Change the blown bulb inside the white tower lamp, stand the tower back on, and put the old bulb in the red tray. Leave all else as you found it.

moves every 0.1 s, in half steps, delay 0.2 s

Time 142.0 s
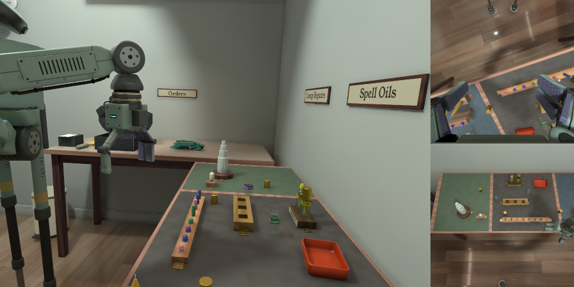C510 R451549401500600500541500591120e373511363

hold
B502502503
B508508511
B516516521
B524525531
B529531539
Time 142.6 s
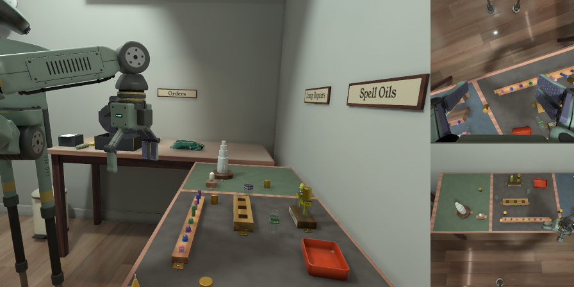C510 R455548405500600500539500592120e376511365

B533535545
B536539549
B536539549
B536539550
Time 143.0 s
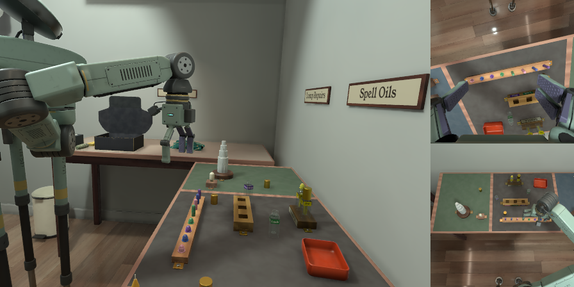C510 R480549433500600500527500596120e403511381

B533535546
B529530539
B523524530
B516517522
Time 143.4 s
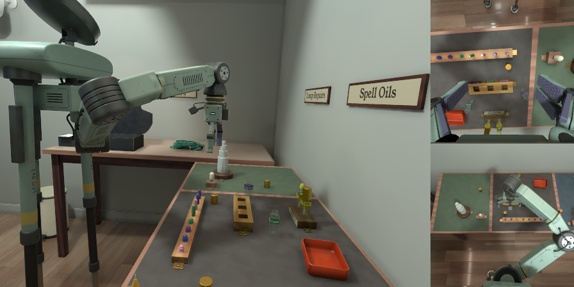C510 R504549469499600500513500599120e436511407

B508509512
hold
hold
hold
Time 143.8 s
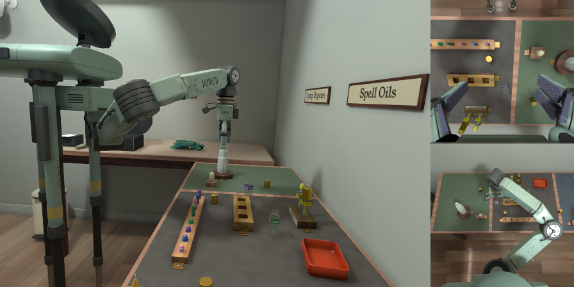C510 R511549484499600500507500600120e451511421

hold
hold
hold
R502500520500522500460
R504500544500548500460
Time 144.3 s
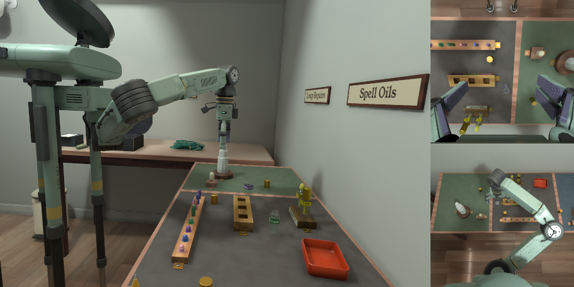C510 R511549483500600500507500600120e450511421

R503498568500564500460
R503498586500574500500e542478547
R506496600500584500500e558494553
R507498606502590500500e563500561
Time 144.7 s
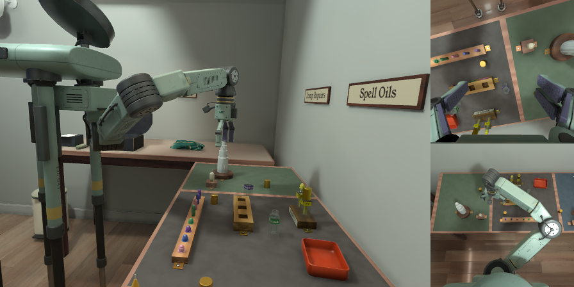C510 R511549492500600500537500593120e453506426

R505498606502594498500e559500565
R505498606502594498461e560506569
R505498608502596500500e554498578
R507500606502594500500e549500580
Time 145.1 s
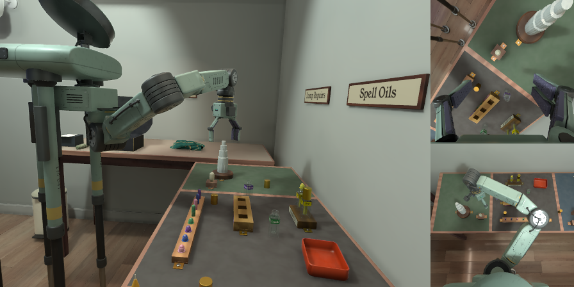C510 R513548515500600499587500550106e466505439

R507498606500588498500e545502585
R506502604500582498500e541506585
R505522588502572500500e530506568
R503542568502562500500e526520550
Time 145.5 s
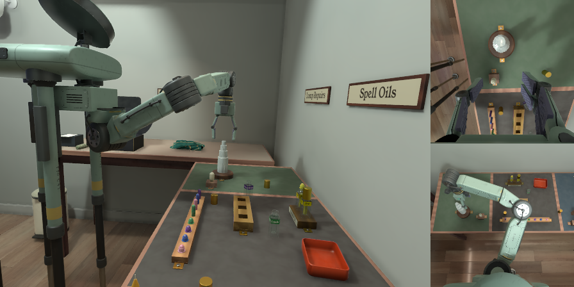C510 R514548539500600499598500481074e478505458

R503544538502540498500e524536524
R501538514502518498500e516534505
R500520502
R500506500500502500500
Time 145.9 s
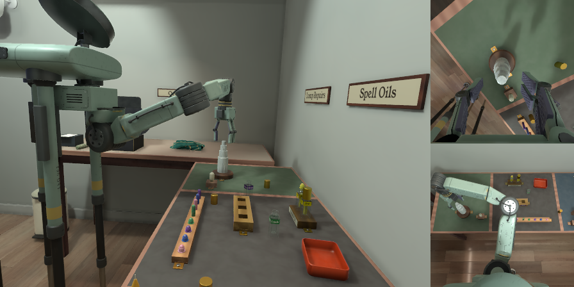C510 R514555554500600499580500440074e484509470

hold
hold
hold
hold
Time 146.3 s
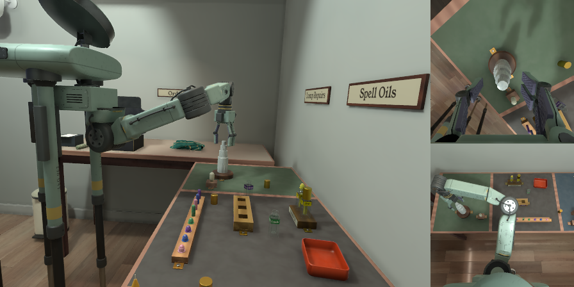C510 R514557554500600500579500438074e485511470

R500514500500500500479
R500532500
R500546500
R500552500
R500542502
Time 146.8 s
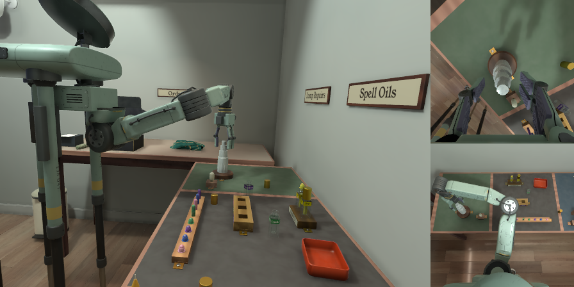C510 R514562554500600500579500438064e485512470

R500532502
R500516502
hold
hold
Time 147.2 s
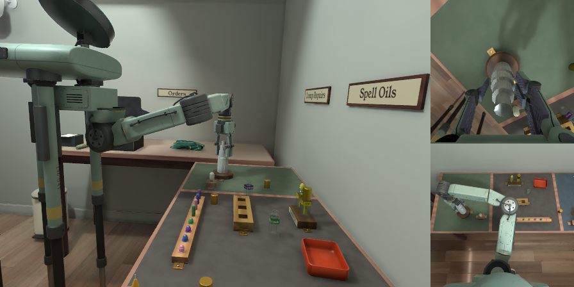C510 R514570554500600499579500438053e487517469

R500498500502500500471
hold
hold
hold
hold
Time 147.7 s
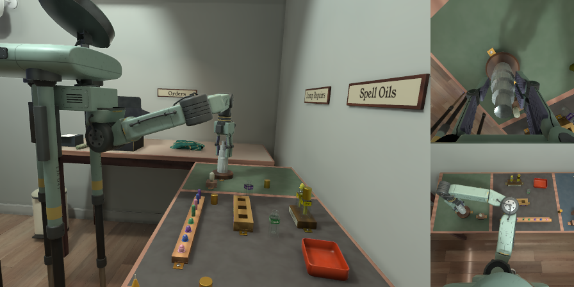C510 R514570554500600500579500438050e487517468

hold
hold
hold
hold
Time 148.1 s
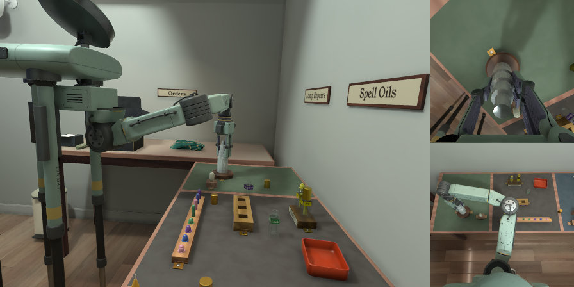C510 R514570555500600500579500438039e487517468

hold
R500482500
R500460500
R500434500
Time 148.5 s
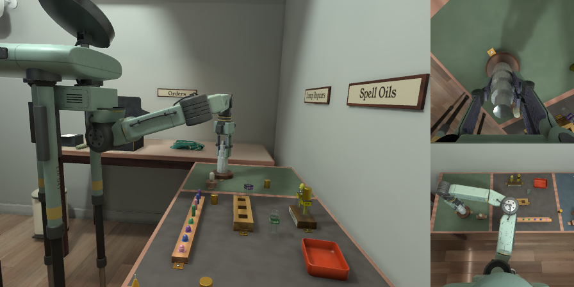C510 R514570554500600500579500438038e487517468

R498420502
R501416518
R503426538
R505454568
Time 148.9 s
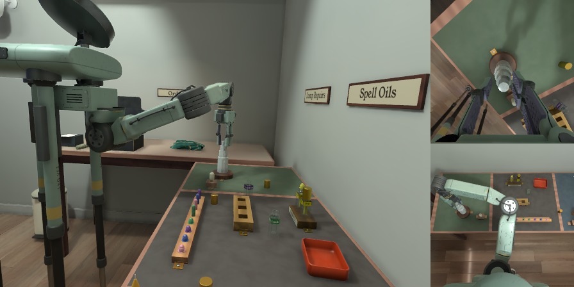C510 R514557555500600501579500438040e485511470

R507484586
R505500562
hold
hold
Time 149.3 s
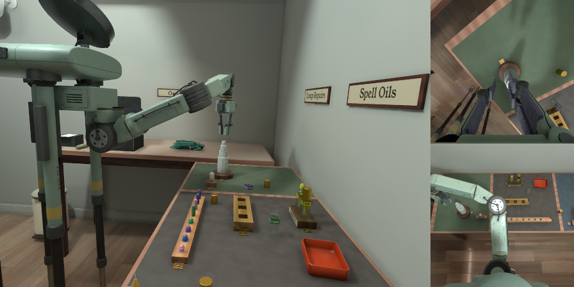C510 R515546570500600500579500438024e485506485

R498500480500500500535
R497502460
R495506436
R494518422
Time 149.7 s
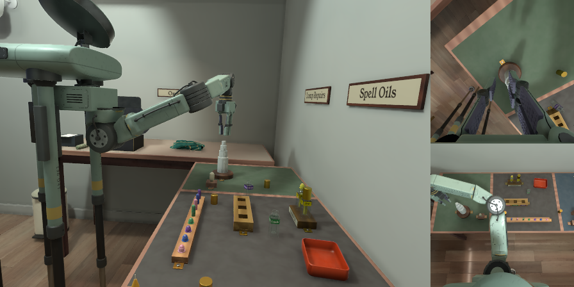C510 R515547568500600500579500438026e485506486

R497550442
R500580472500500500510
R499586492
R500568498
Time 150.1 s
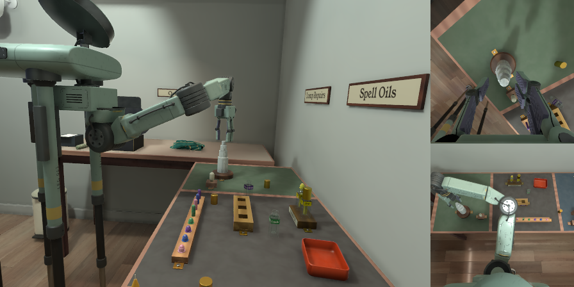C510 R514552555500600500579500438053e484508472

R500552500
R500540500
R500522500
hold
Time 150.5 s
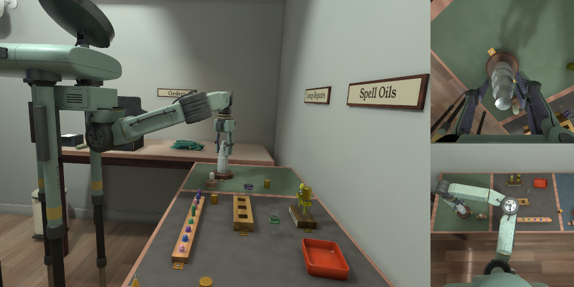C510 R514568554500600500579500438054e486515468

hold
R500500500500500500470
hold
hold
hold
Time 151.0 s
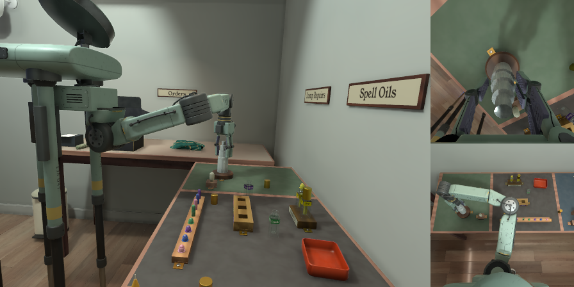C510 R514570554500600500579500438054e486516468

hold
hold
hold
hold
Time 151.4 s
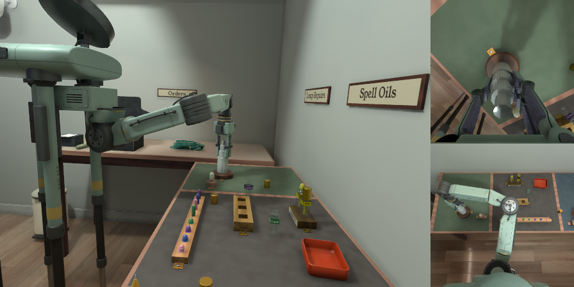C510 R514570554500600500579500438039e486516468

hold
hold
R500490500
R500480500
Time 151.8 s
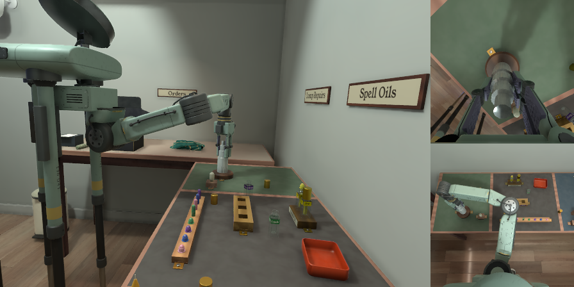C510 R514570554500600500579500438038e486516468

R500472500
R500470500
R498478502
hold
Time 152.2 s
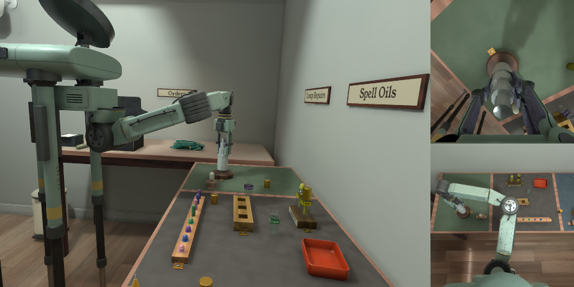C510 R514567554500600500579500438038e486515468

R500498500
hold
R500496498
R500480500
R500460500
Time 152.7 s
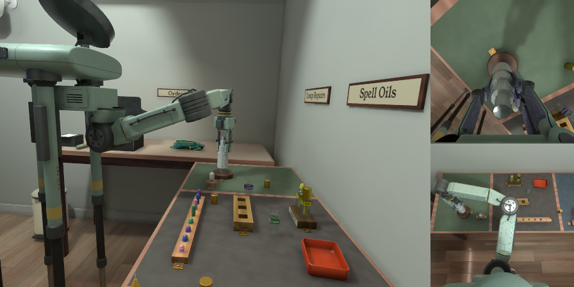C510 R514565554500600500579500438038e486514469

R500442500
R500434504
R501440518
R503448538
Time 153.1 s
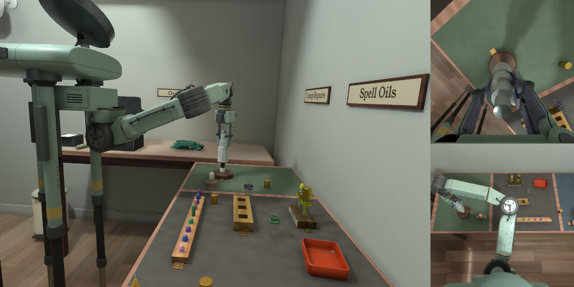C510 R514557554500600500579500438038e485510470

R503468566
R505486590
R508502602
R508514602
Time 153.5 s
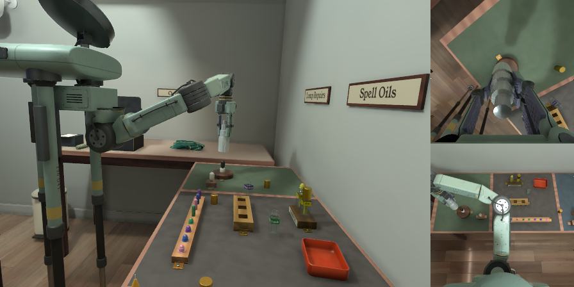C510 R515547565500600500579500438038e484506480

R507540584
R505566566
R503580540
R501578516
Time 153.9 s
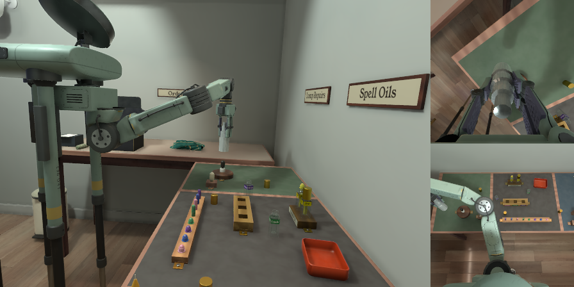C510 R517553585500600500579500438038e486509501

R500560502
R502540498
R500518500
hold
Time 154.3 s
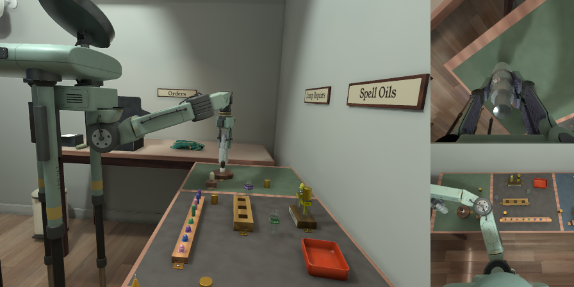C510 R517568589500600500579500438038e488516503

hold
hold
R500512500
R500526500
R500530498
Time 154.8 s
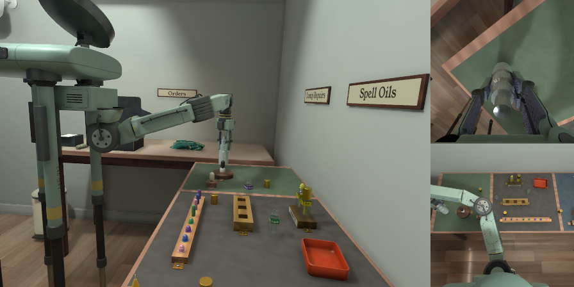C510 R517570589500600500579500438038e489517503

R500520498
R500512500
R500510500500500500523
hold
